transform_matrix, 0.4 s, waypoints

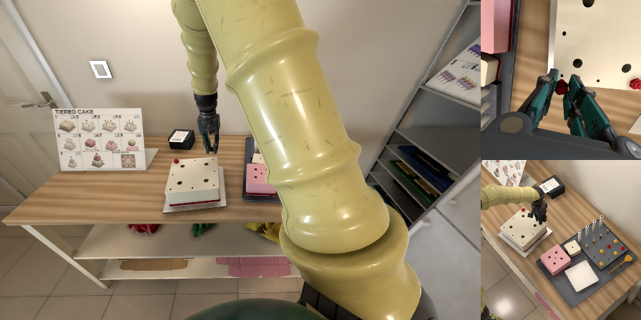R 725 -358 161, 0 -1 -100, 65 76 0, 20. Base. Head -37 38. Camera 119 -51 616, 62 -48 -62, -61 -80 0
matrix: -0.758 0.653 0.001 0.725 0.653 0.758 -0.006 -0.358 -0.005 -0.003 -1.000 0.161; gripper: 0.020
base: 0.000 0.000 0.000
head: -0.651 0.668

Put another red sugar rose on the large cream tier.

matrix: -0.753 0.658 0.002 0.725 0.658 0.753 -0.003 -0.356 -0.003 -0.001 -1.000 0.153; gripper: 0.011
head: -0.649 0.668
